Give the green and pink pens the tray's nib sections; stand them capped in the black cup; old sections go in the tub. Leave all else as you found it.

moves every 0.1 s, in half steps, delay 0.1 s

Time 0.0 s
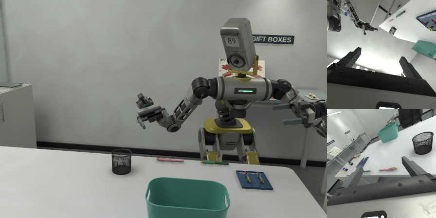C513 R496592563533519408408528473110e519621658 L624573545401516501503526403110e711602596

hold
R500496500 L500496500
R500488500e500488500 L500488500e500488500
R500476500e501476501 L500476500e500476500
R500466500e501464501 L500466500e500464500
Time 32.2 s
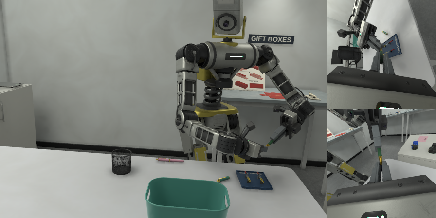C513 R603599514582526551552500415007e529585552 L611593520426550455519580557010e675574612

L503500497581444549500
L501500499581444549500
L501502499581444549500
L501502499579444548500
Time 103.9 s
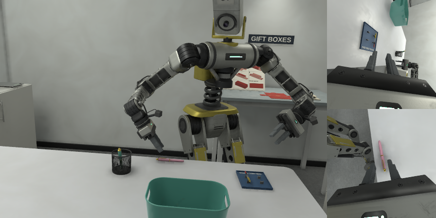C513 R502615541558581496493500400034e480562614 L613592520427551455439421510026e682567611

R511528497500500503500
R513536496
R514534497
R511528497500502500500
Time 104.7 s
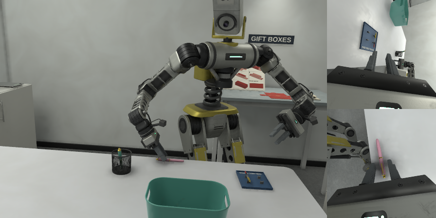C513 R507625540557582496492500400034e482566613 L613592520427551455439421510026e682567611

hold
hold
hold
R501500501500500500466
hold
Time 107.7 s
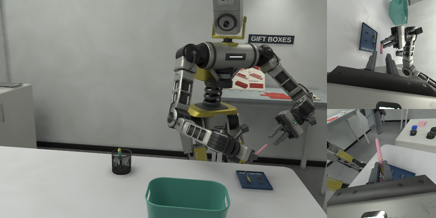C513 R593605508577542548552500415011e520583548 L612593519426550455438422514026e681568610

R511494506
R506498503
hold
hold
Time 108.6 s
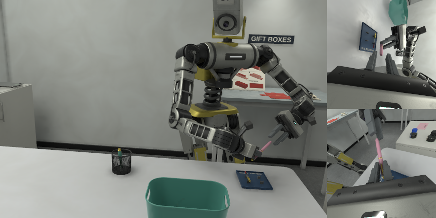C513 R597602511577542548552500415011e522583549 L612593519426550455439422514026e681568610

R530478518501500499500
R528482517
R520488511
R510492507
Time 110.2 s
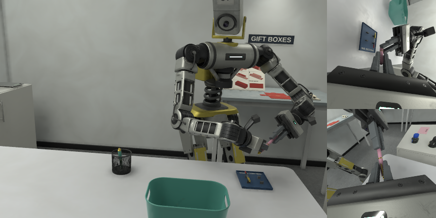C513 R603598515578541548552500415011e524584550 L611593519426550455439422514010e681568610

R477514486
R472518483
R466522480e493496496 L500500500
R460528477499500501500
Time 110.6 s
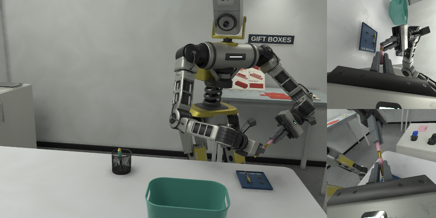C513 R597602511578541548552500415011e522583549 L612593519426550455438422514010e681568610

R448536479493500510500
R429546483486498520500
R405556490479498535500
R390562494472500545500e426490517
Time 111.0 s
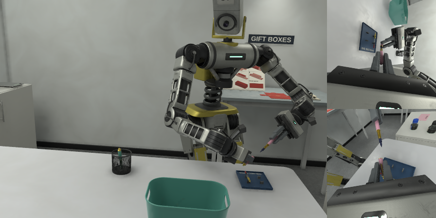C513 R582612507570557544553500415011e513581549 L612593519426550455439422514010e681568610

R387560494470500547500e429490523
R400552493476500541500
R435538494484500527500
R470528496493500513500
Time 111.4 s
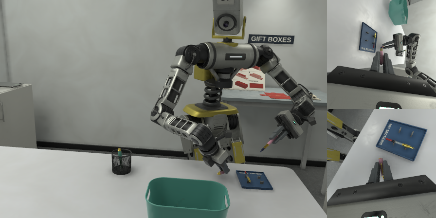C513 R562623506550581531553500415011e500579553 L611593519426550455439422514010e681568610

R492520497
R500512500
R501506501
hold
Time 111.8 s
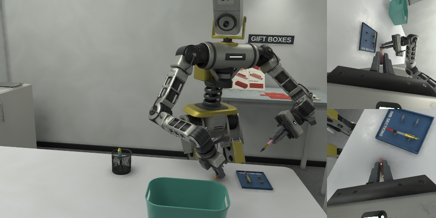C513 R561626506549582531553500415011e500579553 L611593519426550455439422514010e681568610

R500500500
hold
R500500500500500500513
hold
hold
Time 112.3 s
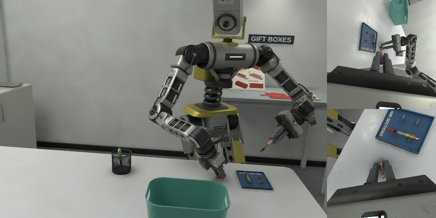C513 R561626506549582531553500415024e500579553 L612593519426550455439422514010e681568610

hold
R500498500
R506486500500500497500
R517470503504500493500
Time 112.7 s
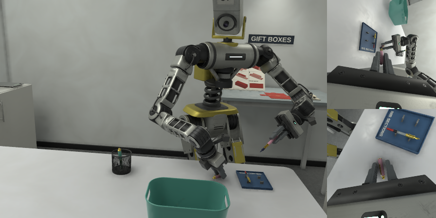C513 R561625506550581531553500415024e500579553 L612593519426550455439422514010e681568610

R550454510511500480500
R586442518521500465500e549516493
R610436520530500453500e571522494
R617432518534500446500e579520491
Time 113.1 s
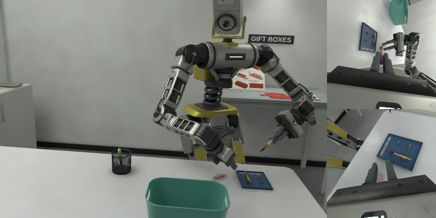C513 R578613509566562541553500415024e509582551 L612593519426550455438422514010e681568610

R610432514532500448500e578516493
R596436511528500452500e572510496
R572456513520500469500
R548478514510500484500
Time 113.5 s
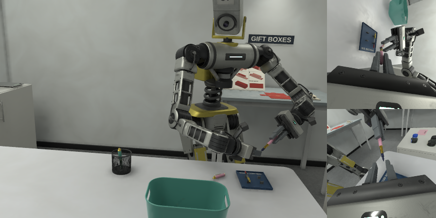C513 R598600512581528551553500415024e523584550 L612593519426550455439422514010e681568610

R530492513
R518496510
R508500506
hold
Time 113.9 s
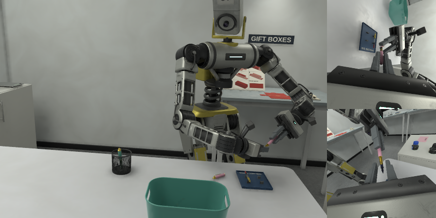C513 R603599514582526551553500415024e526585551 L612593519426550455439422514010e681568610

hold
R500500500
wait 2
R500500500500502500476
hold
R501500501
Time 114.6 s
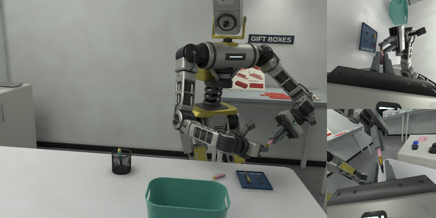C513 R603599514583526550552500415007e526585552 L611593519426550455439422514010e681568610

hold
hold
L500500500534478520500
R500500500 L500500500567454541500
L499500499579446548500
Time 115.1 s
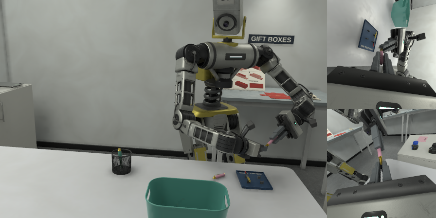C513 R603599514583525550552500415007e526585552 L612593519426551455450414485010e680568610

L499500499581446549500
L499500499581444549500
L500500500579444551500
L500498500579444551500
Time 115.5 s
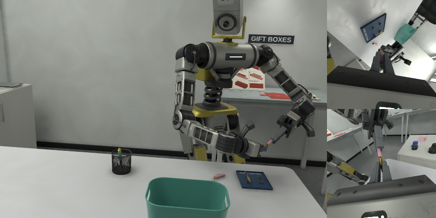C513 R603599514583525550552500415007e526585552 L612593519426551455499433426010e680569611

L499498499581444549500
L499498499581444549500
L499498499579444551500
L499498499579444551500
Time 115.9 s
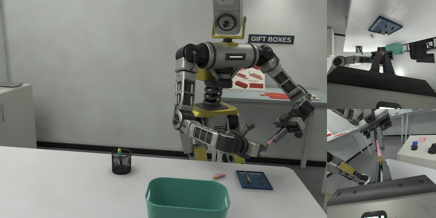C513 R603599514583525550552500414007e526585552 L612594520426551455548493413010e679570611

L500498497579444551500
L500498497579444551500
L500498497581444549500
R501502504501498501500 L500498497581442549500e489512503
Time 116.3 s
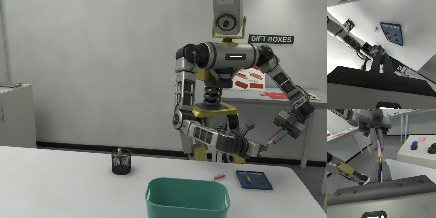C513 R603599514583525550551500414007e526585552 L611593520426551456567558454010e678571611

L501498496581442549500
L501498496579442551500
L501498496579442551500
L501500496579444548500
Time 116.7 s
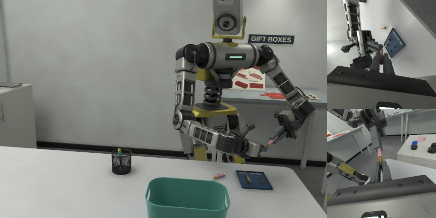C513 R603599514583525550551500414007e526585551 L611593520426550456549586516010e676573612

L501500496579444548500
L501500496581442549500
L501500496581442549500
L501502496579444548500
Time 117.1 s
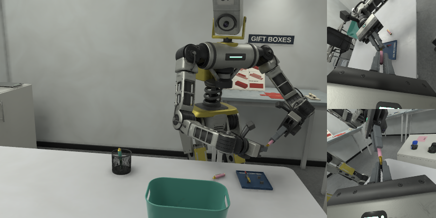C513 R603599514583526550551500414007e526585551 L611593520426550456500566575010e674574612

L503502497579444548500
L503502497581442549500
L501502499581442549500
L501502499581444549500
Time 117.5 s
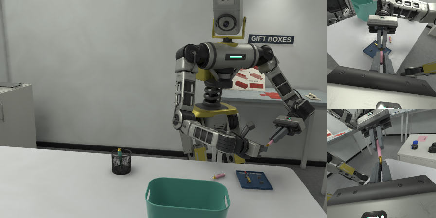C513 R603599514583526550552500414007e526585551 L611593519426550455447497585010e672576613

L501502499575448547500
L500502497548466528500
hold
hold
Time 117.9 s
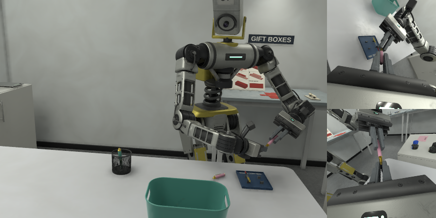C513 R603599514582526550552500415007e526585551 L612593519426551455433457561010e670577613

hold
L500502500500498500510
L500502500500498500508
hold
L501502499499500499500
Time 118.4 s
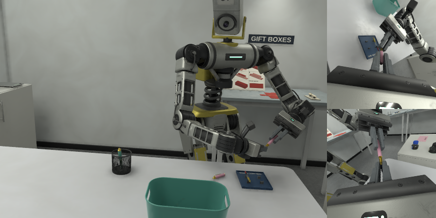C513 R603599514582526550552500415007e526585551 L611593519426550455433456560010e670577613

hold
hold
hold
hold
L499500501482512490500
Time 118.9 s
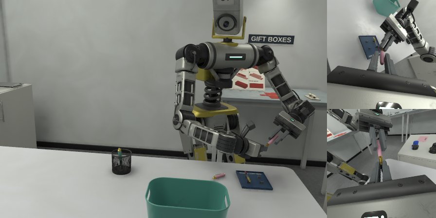C513 R603599514582525551552500415007e526585551 L612593519427551455433457560018e670577613

L500500500450534470500
L500500500428550456500
L500500500419554451500
L500500500419554451500
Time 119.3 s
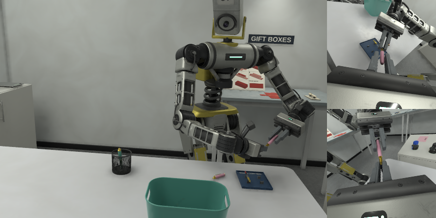C513 R603599514582525551552500415007e526585551 L612593519426550455448500585018e672576613

L500498500419554451500
L500500500419554451500
L500500500419554451500
L500500500421554449500
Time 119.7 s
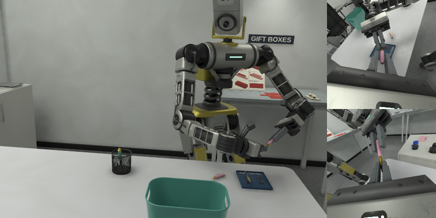C513 R603599514582526550552500415007e526585551 L612593519426550454488556582018e674575612

L500500500419554451500
L500500500419556451500
L500500500419556451500
L500500500419554451500
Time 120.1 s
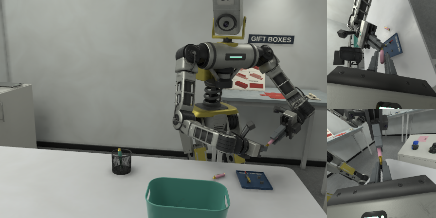C513 R603599514582526550552500415007e526585551 L611593519426550455545586522018e677572611

L500500500419554451500
L500500500419554451500
L501500499419554451500
L500500500419554451500
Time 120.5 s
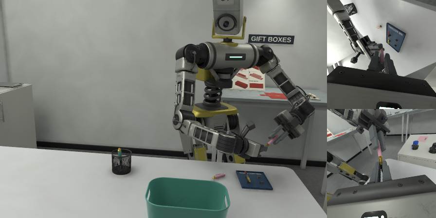C513 R603599514582526550552500415007e526585551 L612593519426550455567557453018e678571611

L500500500419556451500
L500500500419556451500
L500500500419554451500
L500500500419554451500
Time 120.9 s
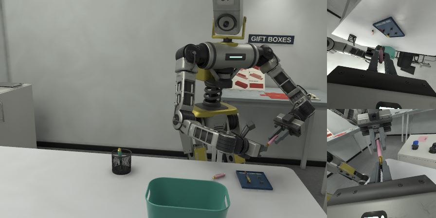C513 R603599514582526550552500415007e526585551 L612593519426550455548492413018e679570611

L500500500419554451500
L500500500419554451500
L500500500421554449500
L500500500421554449500
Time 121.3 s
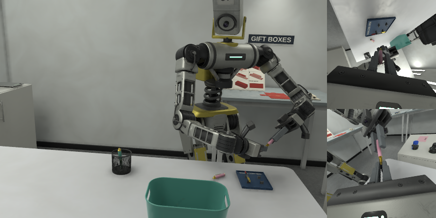C513 R603599514582526550552500415007e526585551 L612593519426550455506438422018e680569611

L500500500419556451500
L500500500419556451500
L500500500419554451500
L500500500438542460500
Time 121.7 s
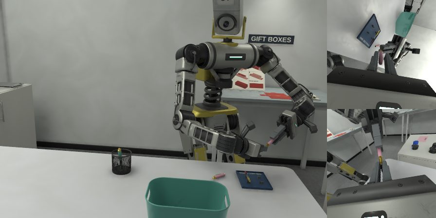C513 R603599514582526550552500415007e526585551 L612593519426550455455414477018e681568610

L500500500469522480500
hold
hold
hold
